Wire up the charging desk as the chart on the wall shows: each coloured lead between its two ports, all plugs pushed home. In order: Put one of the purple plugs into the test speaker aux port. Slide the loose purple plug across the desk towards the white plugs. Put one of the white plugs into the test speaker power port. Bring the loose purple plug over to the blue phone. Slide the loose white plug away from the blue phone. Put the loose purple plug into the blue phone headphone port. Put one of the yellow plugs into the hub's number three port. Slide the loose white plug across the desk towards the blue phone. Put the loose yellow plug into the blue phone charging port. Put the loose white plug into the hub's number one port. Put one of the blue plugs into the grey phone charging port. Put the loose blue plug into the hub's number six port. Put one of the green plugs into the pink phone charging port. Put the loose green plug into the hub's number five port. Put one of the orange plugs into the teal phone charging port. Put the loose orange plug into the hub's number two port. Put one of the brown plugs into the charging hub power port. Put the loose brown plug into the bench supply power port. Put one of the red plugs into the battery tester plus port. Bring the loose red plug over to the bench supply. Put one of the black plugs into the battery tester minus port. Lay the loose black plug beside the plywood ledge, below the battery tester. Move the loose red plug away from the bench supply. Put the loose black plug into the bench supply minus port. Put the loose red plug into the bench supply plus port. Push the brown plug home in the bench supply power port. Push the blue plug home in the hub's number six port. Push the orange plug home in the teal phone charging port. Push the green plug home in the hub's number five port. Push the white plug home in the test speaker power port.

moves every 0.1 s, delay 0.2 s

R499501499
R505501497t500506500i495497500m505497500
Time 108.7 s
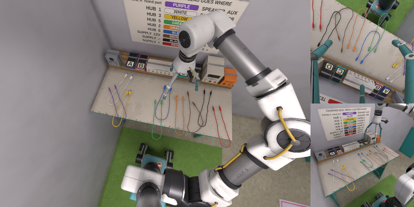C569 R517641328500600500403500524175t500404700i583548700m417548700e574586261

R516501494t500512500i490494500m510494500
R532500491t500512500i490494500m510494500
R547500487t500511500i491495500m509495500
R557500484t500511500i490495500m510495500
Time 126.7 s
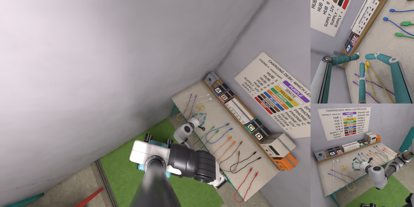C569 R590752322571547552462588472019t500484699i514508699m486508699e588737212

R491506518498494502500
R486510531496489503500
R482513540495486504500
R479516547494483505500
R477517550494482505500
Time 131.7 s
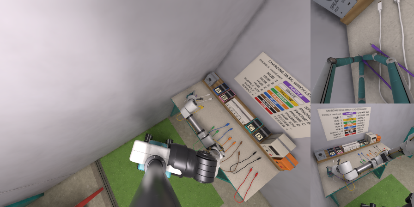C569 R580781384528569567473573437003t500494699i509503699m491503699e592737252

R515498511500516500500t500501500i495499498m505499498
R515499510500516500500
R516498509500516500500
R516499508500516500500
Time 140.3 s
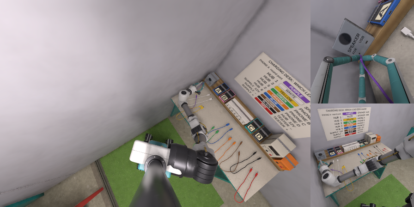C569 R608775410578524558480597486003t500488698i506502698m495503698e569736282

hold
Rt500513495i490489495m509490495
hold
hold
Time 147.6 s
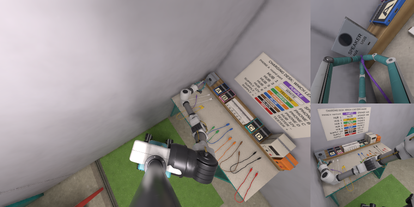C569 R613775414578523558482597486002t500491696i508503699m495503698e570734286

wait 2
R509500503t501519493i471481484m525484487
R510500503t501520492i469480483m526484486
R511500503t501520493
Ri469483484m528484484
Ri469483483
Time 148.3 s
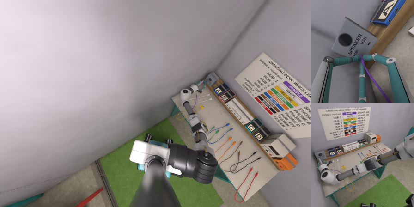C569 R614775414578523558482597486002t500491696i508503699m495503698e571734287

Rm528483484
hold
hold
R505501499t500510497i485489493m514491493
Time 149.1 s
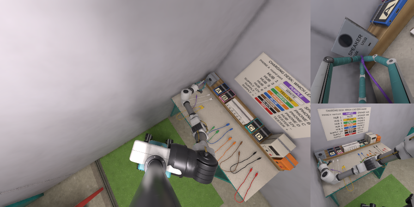C569 R613775413578523558482597486005t500490696i507506699m494504699e571734286

R480499486499500500500
R474492485496500504500t500501499
R474484486493500509500
R479475488491500513500t500498501i504502500m495502500
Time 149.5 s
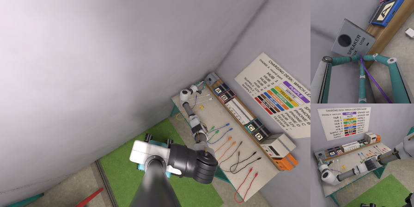C569 R609775410578524558481597485008t500488697i509506699m493505699e569736282

R484470488490500514500t500496503i505502501m493503501
R486477477490494512500
R486486464491488508500t500498502
R486495450492483505500t500499501
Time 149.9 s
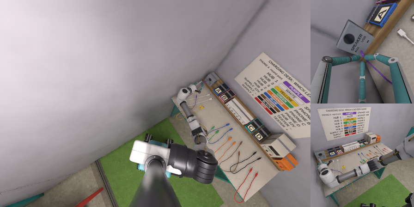C569 R602768406573540555468592476016t500486698i513508699m488507699e571738277

R485497444493481504500
R485498443493480505500
R484499443493480505500
R484499443493479505500
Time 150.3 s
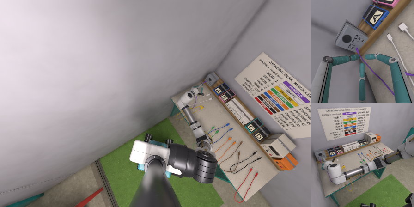C569 R597767391559551563468586461019t500484700i514508700m486508700e583741257

R484499444493479505500
R485499445493480505500
R485499448493481504500
R486499455494483504500
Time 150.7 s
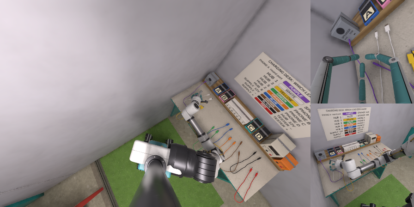C569 R590767373539559571474581447019t500484700i514508700m486508700e598734236

R489500465496487503500
R493500479497492502500
hold
R497500497
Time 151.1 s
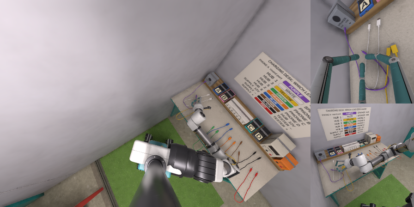C569 R585767359523564573481576438019t500484700i514508700m486508700e608724225

hold
hold
hold
hold
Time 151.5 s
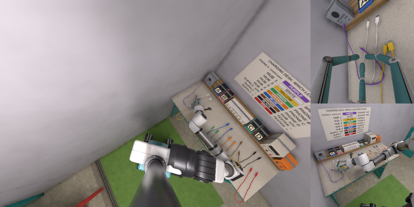C569 R584767358522565572482576437019t500484700i514508700m486508700e608724225

hold
R500500500
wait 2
R500501500
hold
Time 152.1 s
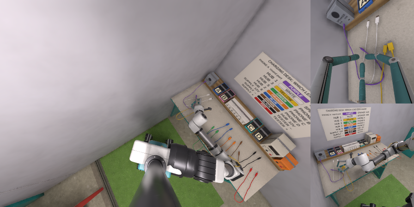C569 R585767358522566572482576437019t500484700i514508700m486508700e609724225

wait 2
R502505509498499501500
R505510520494498502500e504499521
R509518536490496503500e505500539
R512524546487495504500e503499551
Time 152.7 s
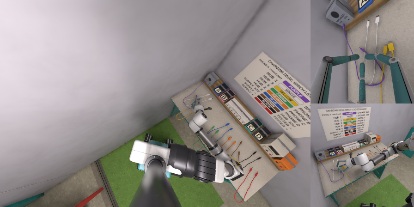C569 R586768361520567571482574435019t500484700i514508700m486508700e609724228

R513528552489495503500e499501554
R513529550492497503500e494502550
R508530537e491505535
R505528522e491506520
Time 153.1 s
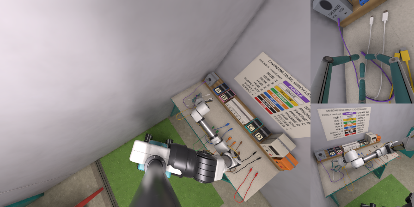C569 R589778376514576563483565426019t500484700i514508700m486508700e608725244

R502522509499500500500e494505507
R500514503t500503500i497498500m502498500
R500507500t500505500i495497500m504497500
R499505499t500505500m504498500
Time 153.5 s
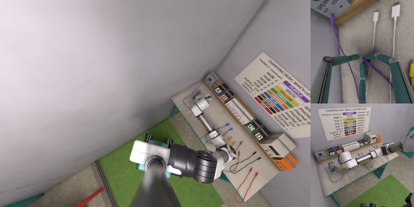C569 R591785381514578561483563424017t500485700i513506699m486508699e605727249

R499505499t500505500i496499500m505498500
Rt500503499i495499499m504499499
Rt500504498i493499498m506498498
R498503500t500504499i493499498
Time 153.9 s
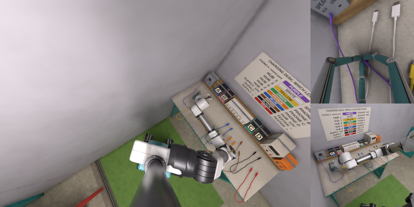C569 R591786382514578561483563424006t500491699i510502699m491504699e605727249

R498499500
R498494499t500502500
R498491499
R499489499m505499499
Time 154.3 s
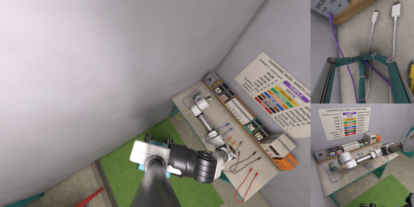C569 R591785382514578561483563424002t500494699i508502699m492503699e605727249

R499492499t500498501i500502501m500501501
hold
hold
Rt500499500
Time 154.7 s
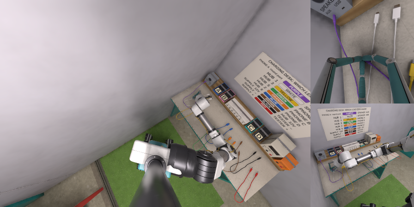C569 R591782381514578561483563424002t500493699i507504699m493504699e606726249

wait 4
R498499500498506502500t500496500i504502500m496502500
R497498500497513505500t500490500i509505500m491505500
R496497501496519507500
R497497501495521508500
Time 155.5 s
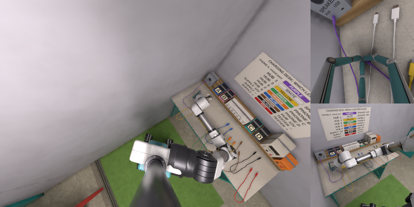C569 R591782381515579559477561424012t500487699i511506700m489506699e604727251

R497497501494521508500
R497498501494522508500
R497498501494522508500
R498497501494522508500
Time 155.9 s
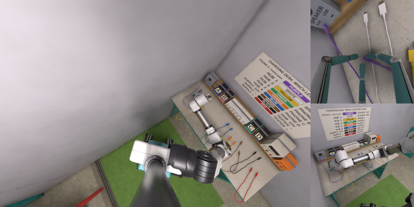C569 R591782381521584550454553429023t500482699i516509700m484509699e599730257

R498498501494522509500
R498497502495522509500e480505524
R498498501494522509500
R498498501494522508500
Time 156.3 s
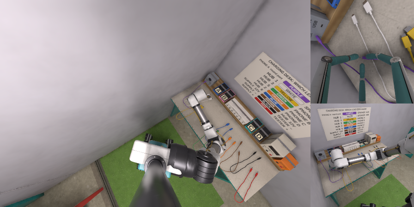C569 R591781381523589539432543441024t500482699i516509700m484509699e593732265

R498497501494521508500
R499498501494522508500
R499497501495522508500
R499498501494522508500
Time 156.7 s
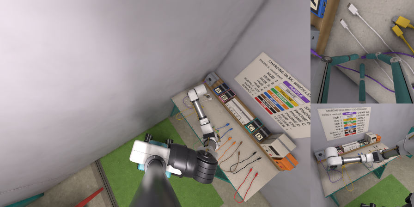C569 R591781380522594527415532458024t500482699i516509700m484509699e586733272

R499498501494521508500
R499498501494521508500
R499498501495522509500
R500498501495522509500
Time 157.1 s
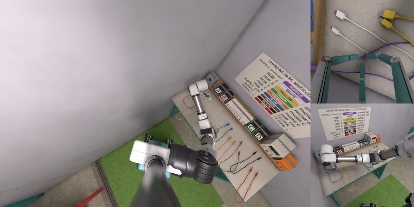C569 R591780380518597515405521478024t500482699i516509700m484509699e581732280

R500498501495522508500
R500499501494522508500
R500498501494522508500
R500499501495520508500
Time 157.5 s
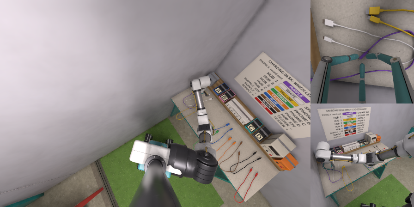C569 R591780380511599506401511503024t500482699i516509700m484509699e577730287

R500498500496514506500
R499500499498508503500
hold
hold
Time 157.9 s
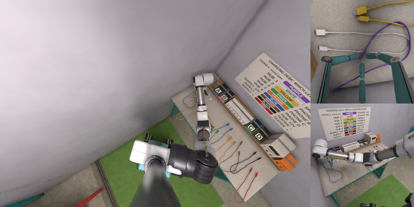C569 R590779380504600499402504521024t500482699i516509700m484509699e575727291

hold
R500507501500497500500t500501500i499499500m501500500
R500515502500495500500
R500520502
R499520501
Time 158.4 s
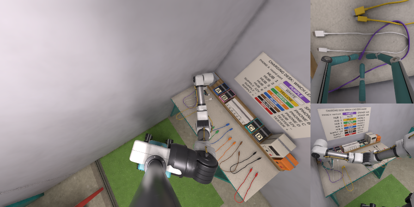C569 R590781380503600499402504520023t500482699i515509700m485509699e575727292

R499514500
Ri501500500
hold
Rt500503500i498499500m501499500
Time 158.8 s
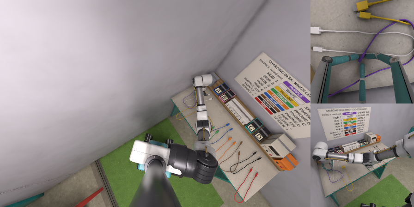C569 R590786381503600499402504517021t500483699i515508699m485509699e575727291

Rt500505500i496498500m503498500
Rt500505500
Rt500504500i496498500m503498500
Rt500501500i496498501m503498501
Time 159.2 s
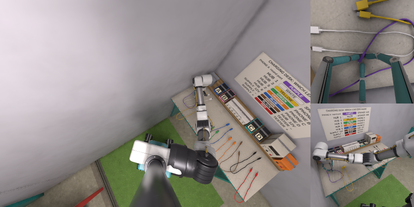C569 R591786381503600499402503517016t500487699i513507699m487508699e575727292

Ri500501500m499500500
Rt500506498i494497498m505497498
Rt500509497i491495496m509495496
hold
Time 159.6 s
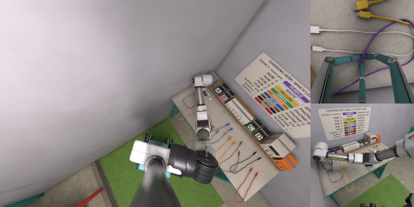C569 R591786381503600499402503517014t500487700i512507699m487508699e575727292

hold
hold
R499499498m503495499
R499496498
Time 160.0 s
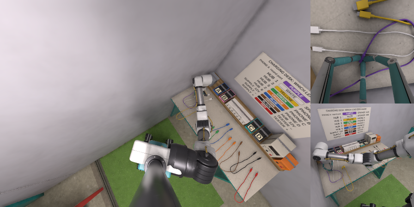C569 R591786381503600499402504517006t500489699i506506697m494507697e575727291

R499493499
R499491500
R499493500
hold
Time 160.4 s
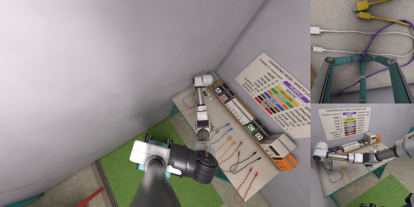C569 R591785380503600499402504517006t500489699i506506697m494507697e575727291

hold
R499499499
hold
hold
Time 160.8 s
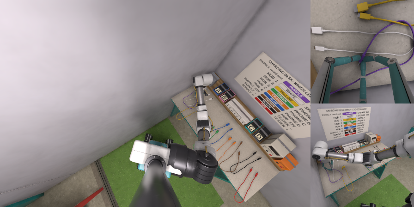C569 R591784381503600499402504517006t500489699i506506697m494507697e575727291

R502500498501506500500
R505500497501512500500
R508500497500517500500e495500503
R509500497500519500500
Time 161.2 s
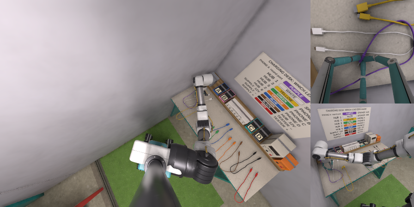C569 R592783380503600499403503523006t500489699i506506697m494507697e575727291

R510500497500520499500
R510501497500520499500
R509501496500519499500
R509500496500519500500
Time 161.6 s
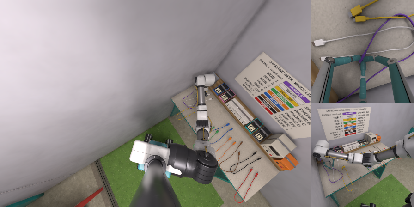C569 R595783379503600499410504544006t500489699i506506697m494507697e573728292

R509500497500519500500
R510500497500520500500
R510500497500520499500
R509500496500520499500
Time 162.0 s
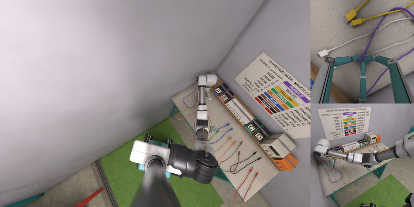C569 R598783379503600498422503562006t500489699i506506697m494507697e572727293

R509500496500519499500
R509500496500519500500
R510500497500519500500
R510500497500519500500
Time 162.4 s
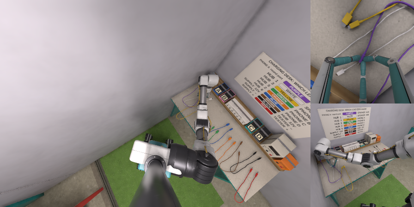C569 R602783378503600497438504578006t500489699i506506697m494507697e571727293

R509501497500519500500
R509501496500519499500
R508506496500514499500
R506509497500508500500t500506498i498497499m502497499
